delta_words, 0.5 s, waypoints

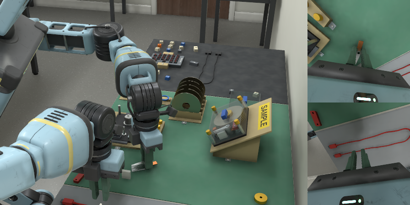R -127 693 746, 0 100 0, 97 0 -23, 15. L -21 743 927, 1 100 0, 38 0 -92, 15. Base. Camera 765, 0 51 86, 100 0 0

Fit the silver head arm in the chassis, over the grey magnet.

R right 3 away 9 L left 9 up 35 away 17 cw 5 close 15
